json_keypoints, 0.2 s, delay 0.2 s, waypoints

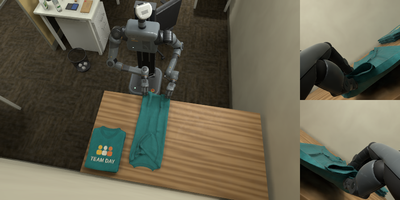R 488 104 77, 67 10 -74, 74 8 67, 2, tips 18 38 121, 24 56 123, 6 58 124, -13 53 121. L 487 294 78, 67 -13 -73, -73 8 -68, 1, tips 16 -35 124, 24 -52 125, 6 -52 125, -13 -48 122. Base. Camera 1208 262 1557, -41 -7 -91, -16 99 0
{"right": {"points": [408.2, 91.3, 165.3, 480.0, 102.8, 69.2, 496.0, 104.5, 83.9], "thumb": [17.6, 38.5, 121.4], "index": [24.3, 56.1, 123.5], "middle": [5.6, 57.5, 123.7], "ring": [-13.1, 53.0, 121.2]}, "left": {"points": [406.3, 309.3, 166.3, 479.1, 295.0, 71.4, 494.1, 293.4, 85.4], "thumb": [16.0, -34.9, 124.4], "index": [23.9, -51.6, 125.3], "middle": [5.6, -52.4, 125.5], "ring": [-12.6, -47.7, 121.5]}, "base": [0.0, 0.0, 0.000]}

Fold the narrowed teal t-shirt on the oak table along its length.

{"right": {"points": [408.9, 90.4, 167.3, 481.2, 102.2, 71.8, 496.0, 103.8, 85.2], "thumb": [18.6, 47.1, 118.4], "index": [24.4, 50.3, 121.5], "middle": [5.6, 55.5, 122.7], "ring": [-13.3, 53.8, 121.2]}, "left": {"points": [407.8, 308.9, 169.2, 480.5, 294.7, 74.3, 495.1, 293.1, 87.9], "thumb": [21.4, -72.4, 106.4], "index": [22.0, -28.7, 114.5], "middle": [5.6, -40.8, 119.4], "ring": [-12.2, -47.0, 121.2]}}
